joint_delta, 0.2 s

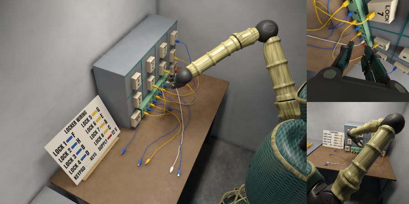R joints 142 31 40 112 -94 -76 23, 771 -256 264, 44 -48 -76, 53 -54 65, 32. Torso joints 546. Base. Camera 295 818 1265, 36 -61 -71, -86 -51 0

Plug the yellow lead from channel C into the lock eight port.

R472505540491553534454500 T501 B500500500
